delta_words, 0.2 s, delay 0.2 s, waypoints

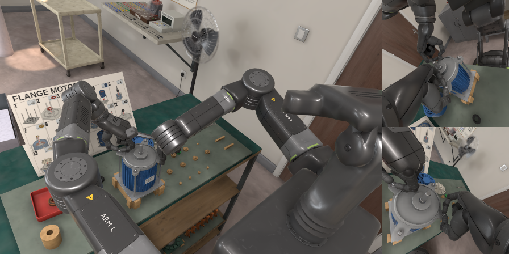R 11 620 584, -1 100 1, 9 -1 100, 0, tips 16 35 106, 24 54 107, 6 45 63, -10 43 56, -22 42 51. L -131 621 595, 6 100 0, -100 6 1, 0, tips 17 -35 106, 19 -56 108, 7 -45 63, -10 -43 56, -22 -42 51. Base. Camera 1664, 11 62 77, 99 -17 0

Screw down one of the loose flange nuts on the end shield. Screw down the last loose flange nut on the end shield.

R down 2 near 1 tipright 1t505512494i498489494m500500501r500500500l500500500 L down 1 near 1 tipleft 1t501490495i502509493r499500501l500500500 B500500500
